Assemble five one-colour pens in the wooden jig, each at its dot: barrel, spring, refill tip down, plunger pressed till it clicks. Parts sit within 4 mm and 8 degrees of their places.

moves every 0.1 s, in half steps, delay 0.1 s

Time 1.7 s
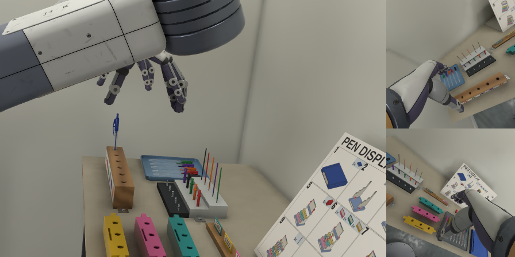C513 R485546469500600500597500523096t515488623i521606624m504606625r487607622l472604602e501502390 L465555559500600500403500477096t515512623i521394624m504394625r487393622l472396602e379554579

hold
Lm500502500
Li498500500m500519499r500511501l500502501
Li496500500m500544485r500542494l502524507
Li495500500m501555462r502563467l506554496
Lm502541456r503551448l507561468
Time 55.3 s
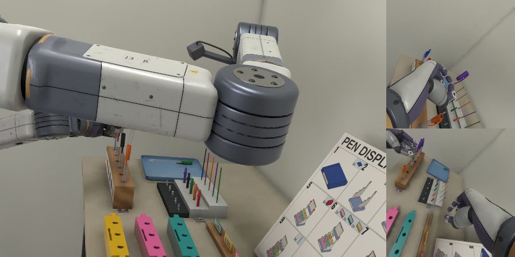C513 R527565499500600500504500600003t515534624i516560625m506544574r490540566l479539560e521532394 L476576542596515522522502403000t518464606i519444608m507455563r490458556l478459551e369598541

L481562493505502483500e455494491
L488538496e476496496
L496516499501500496500
L498504500
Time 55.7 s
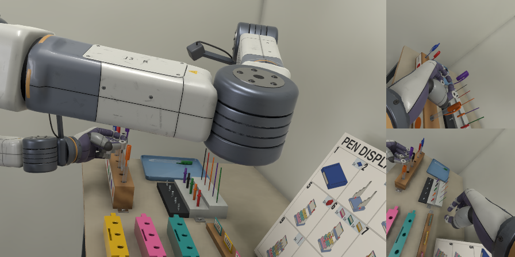C513 R527565499500600500504500600003t515534624i516560625m506544574r490540566l479539560e521532394 L473587540598504522522502402000t518464606i519444608m507455563r490458556l478459551e359598538

hold
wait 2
L502504500502500500500
L502510498504500501500
L502516498504500501500
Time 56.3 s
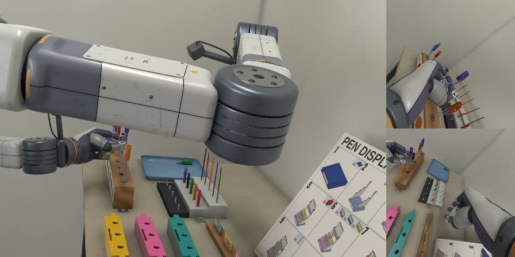C513 R527565499500600500504500600003t515534624i516560625m506544574r490540566l479539560e521532394 L473587540597504522522502403000t518464606i519444608m507455563r490458556l478459551e359598538

L500520498502500502500
L500518500499500506500
L498514500499500508500
L498510500498500510500
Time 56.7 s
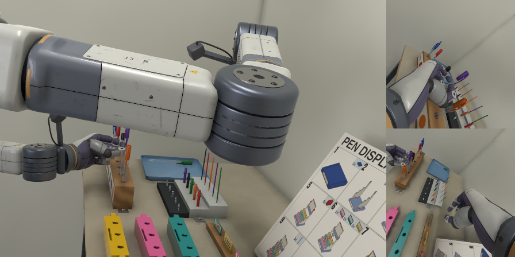C513 R527565499500600500504500600003t515534624i516560625m506544574r490540566l479539560e521532394 L473590540597504522522504403000t518464606i519444608m507455563r490458556l478459551e359598537

L498510500498500512500
L498510500496498513500
L498512500496498513500
L498514500498500512500
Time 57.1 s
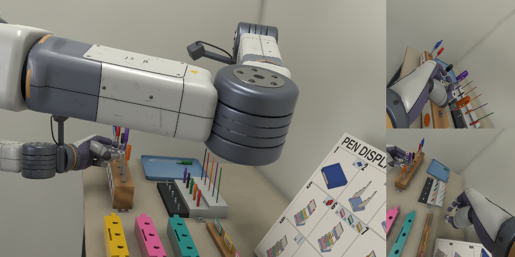C513 R527565499500600500504500600003t515534624i516560625m506544574r490540566l479539560e521532394 L473593540597513523522504403000t518464606i519444608m507455563r490458556l478459551e358598537

L498518500499500508500
L500522500
L500526500e500498502
L500518500
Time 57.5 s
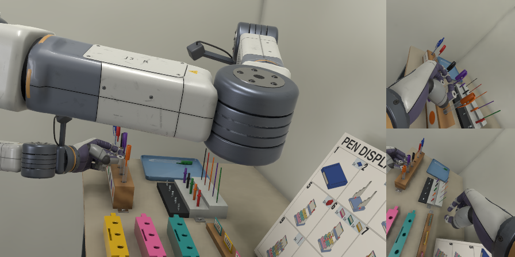C513 R527565499500600500504500600003t515534624i516560625m506544574r490540566l479539560e521532394 L472597540596519523522504403000t518464606i519444608m507455563r490458556l478459551e358598536

hold
Lt500494498i502507496r500499499
hold
hold
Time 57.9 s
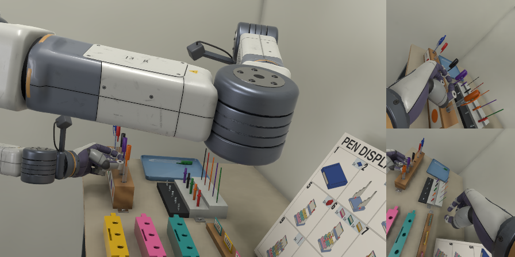C513 R527565499500600500504500600003t515534624i516560625m506544574r490540566l479539560e521532394 L472599540596519523522504403000t518464606i519444608m507455563r490458556l478459551e358598537

Lt500497498i500503498
Lt500500499i499500500r500501500
Lt500502499i499497500
Lt500503500i499497500
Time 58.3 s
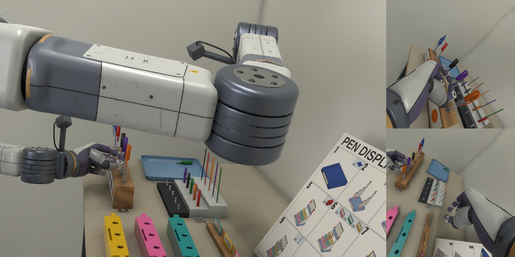C513 R527565499500600500504500600003t515534624i516560625m506544574r490540566l479539560e521532394 L472599540596519523522504403000t518464606i519444608m507455563r490457556l478458551e358598537

hold
Lt500501500i499497500m500501503r500501502l500501501
L492500499i500498500m500501505r500500503l500501504
L477500494t500499500m500500506r500501503l500501503
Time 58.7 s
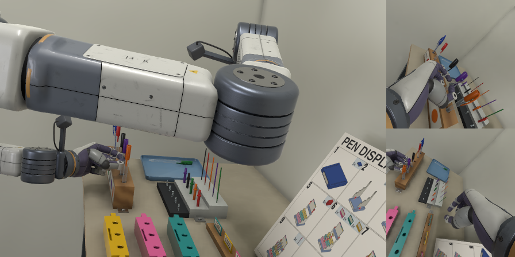C513 R527565499500600500504500600003t515534624i516560625m506544574r490540566l479539560e521532394 L472599540596519523522504403004t518467606i518441608m507455564r490458556l478459551e358598537

L469482493499500504500m500500506r500501506l501502503
L475448494496500510500m500500505l501502503
L489416502495500519500m500501504r500501504l501501503e518498515
L506398511493500527500e556508519
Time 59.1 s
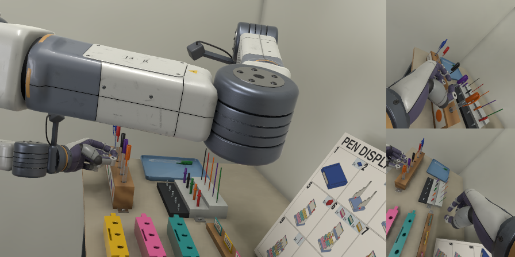C513 R527565499500600500504500600003t515534624i516560625m506544574r490540566l479539560e521532394 L468595539595522523522504403004t518466606i518439608m507456571r490460563l479461556e355596537

L524408528492500533500m499500502r500500502l500500502e587510525
L539440545490500537500e601506529
L551470561490502539500m500500501r500500502e602494535
L555486570487502540500l500499501e597484538
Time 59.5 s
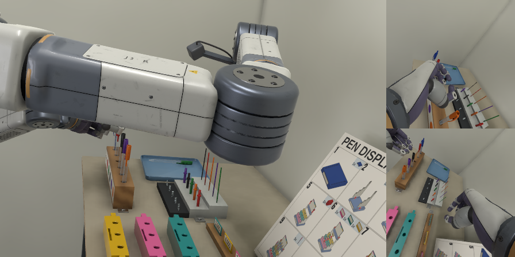C513 R527565499500600500504500600003t515534624i516560625m506544574r490540566l479539560e521532394 L471579544588543521522503402004t518466606i518439608m506456574r490460565l479462558e369598542

L557494574487502540500e593476540
L554500576489502541500e587468539
L552506580493502541500e577464537
L547510585495502542500e567460535
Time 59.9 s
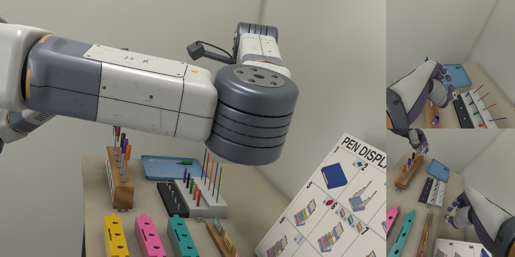C513 R527565499500600500504500600003t515534624i516560625m506544574r490540566l479539560e521532394 L480578556575564516520501402003t518466606i518439608m506456574r490460566l478461559e387594550

L542518590495500542500e557458534
L537524593497500542500e549456533
L535528597501500541500e548456530
L534530599503500541500e548454526
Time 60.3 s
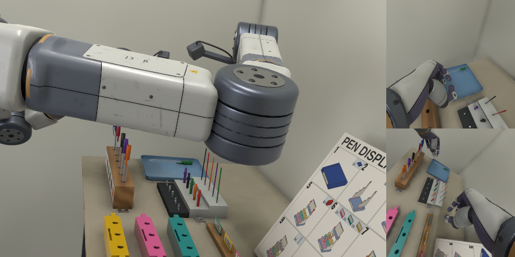C513 R527565499500600500504500600003t515534624i516560625m506544574r490540566l479539560e521532394 L489581573554583512519503402003t518466606i518439608m506456574r490460566l478461559e400585557

L532534599503498541500e553454521
L534534599503498541500
L533538595503498541500
L534542591501496541500
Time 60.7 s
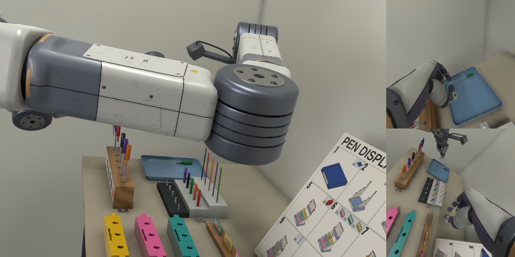C513 R527565499500600500504500600003t515534624i516560625m506544574r490540566l479539560e521532394 L495589596524596513517509402003t518466606i518439608m506456574r490460566l478461559e410576561

L529556580502496539500
L524574561502496535500
L515578535502498527500
L510566516501498516500
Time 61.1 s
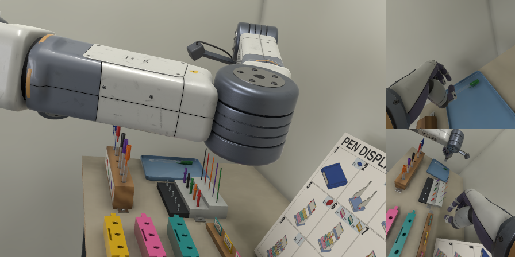C513 R527565499500600500504500600003t515534624i516560625m506544574r490540566l479539560e521532394 L500599612497599513516514402003t518466606i518439608m506456574r490460566l478461559e425567559

L503542505503498509500
L502518500
hold
hold
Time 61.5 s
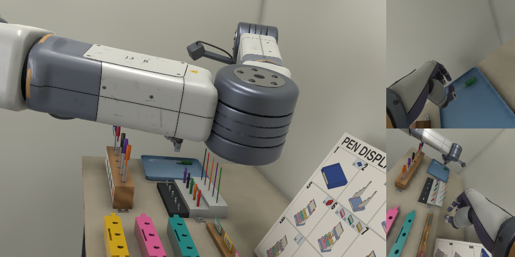C513 R527565499500600500504500600003t515534624i516560625m506544574r490540566l479539560e521532394 L500609614488598514516516403003t518466606i518439608m506456574r490460566l478461559e431566556

hold
hold
L500516500
L500530500
L500544500500502500500
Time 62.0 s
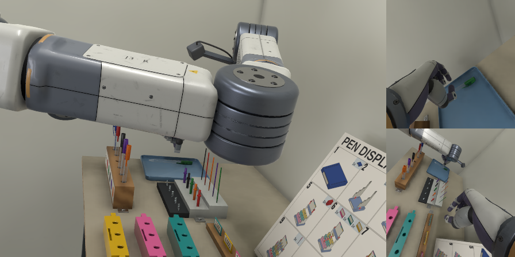C513 R527565499500600500504500600003t515534624i516560625m506544574r490540566l479539560e521532394 L500611614489598514516516403003t518466606i518439608m506456574r490460566l478461559e431566555

L500544502
L500538500
L500526498
L501516496
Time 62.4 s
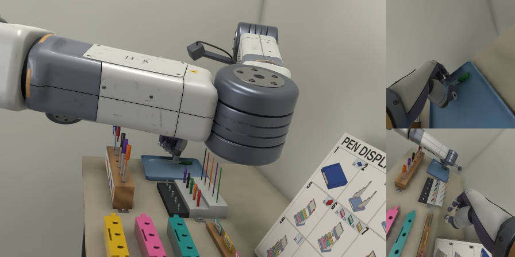C513 R527565499500600500504500600003t515534624i516560625m506544574r490540566l479539560e521532394 L501618614489598514516516402003t518466606i518439608m506456574r490460566l478461559e431568553

L501512496
L501508496
L500504498
Lt500501501
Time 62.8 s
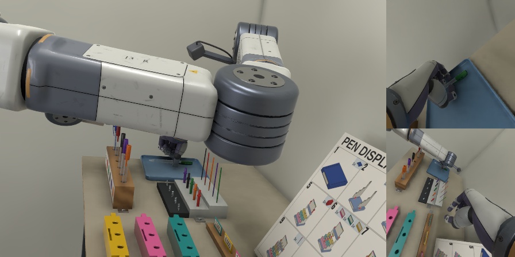C513 R527565499500600500504500600003t515534624i516560625m506544574r490540566l479539560e521532394 L501620613489598514516516403003t518465606i518439608m506456574r490460566l478461559e432569553

hold
Lt500502501
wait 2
Lt500497501i500505500
hold
Lt500497501i500505500
Lt500502500i500501499
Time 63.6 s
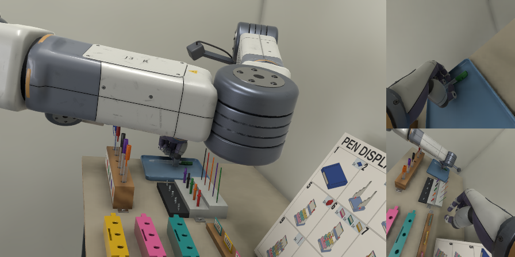C513 R527565498500600500504500600003t515534624i516560625m506544574r490540566l479539560e521532394 L501620613489598514515516402000t518464606i518442608m506456574r490460566l478461559e432569552

Lt500500499i501503498m500500499r500500499l501500499
Lt500497497i501505496m500500497r500500497l501500497
Lt501495498i501506497
Lm500500497r500500497
L500492500m500500497r500500497l500500498
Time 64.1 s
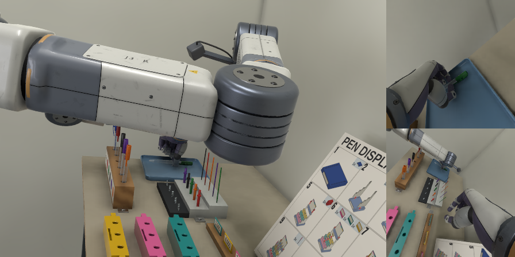C513 R527565499500600500504500600003t515534624i516560625m506544574r490540566l479539560e521532394 L501621613489598514516516403000t518464605i519444607m507456572r490460564l479461557e432569552

L500478500500502498500m500500497l500500498
L498456500500502490500m500500497r500500497l500500498e469502525
L494432499500502478500t500494497i501506497m500500497r500500497l500499498e447506538
L490412500499504467500
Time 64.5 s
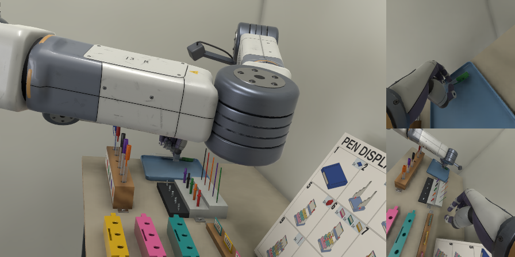C513 R527565499500600500504500600003t515534624i516560625m506544574r490540566l479539560e521532394 L501615613493599514515515402000t518464606i519444608m507456568r491460560l479460554e429569554

L488402498498506463500m500500497r500499497l500499498
L487402494498504461500
L482412487498502461500
L477426478498502461500t501495498m500499498r499499499l500499499
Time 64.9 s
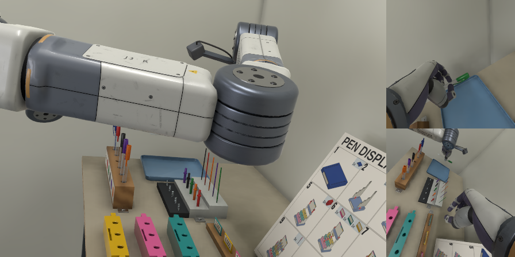C513 R527565499500600500504500600003t515534624i516560625m506544574r490540566l479539560e521532394 L499596612519597514516511402000t517464605i519444608m507456565r491459557l479459552e416571562

L473440469500502462500
L470456459502502462500
L466470450505500460500r500498499l500500499e426534496
L463478443505500460500e422536491
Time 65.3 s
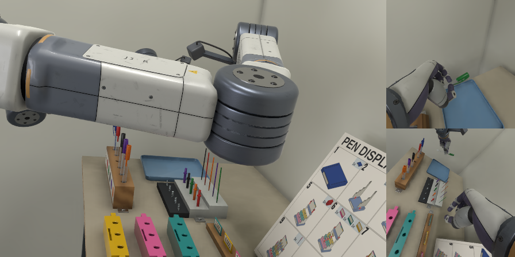C513 R527565499500600500504500600003t515534624i516560625m506544574r490540566l479539560e521532394 L495584605544588514517507402000t518464605i519444608m507455563r490459557l478458551e403576564

L461482441505498460500e423536485
L463484439505498460500
L463484439505498460500
L463484441505500460500
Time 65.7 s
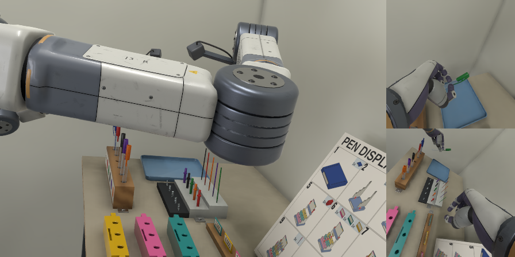C513 R527565499500600500504500600003t515534624i516560625m506544574r490540566l479539560e521532394 L489580595564575517520506402000t518464606i519444608m507455563r490457556l478458551e388583561

L461484441507498461500
L463486441506498463500e436530461
L465486440506498463500e438528455
L465486442507498461500e441528450
